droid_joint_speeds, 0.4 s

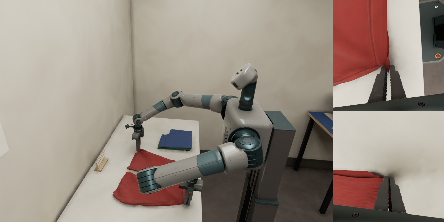R joints 79 41 -110 62 -85 61 -149, 699 -423 828, 1 0 -100, -17 -98 0, 3. L joints 75 14 -128 135 -135 77 43, 302 64 823, 7 0 -100, -100 0 -7, 10. Torso joints 810. Base. Camera 347 1053 1869, 8 -90 -42, -99 -10 3

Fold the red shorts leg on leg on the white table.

[-0.03, -0.01, 0.01, -0.04, 0.01, -0.01, -0.04, 0.84, 0.00, 0.00, 0.00, 0.00, 0.00, 0.00, 0.00, 0.95, 0.000, 0.000, 0.000, 0.000]
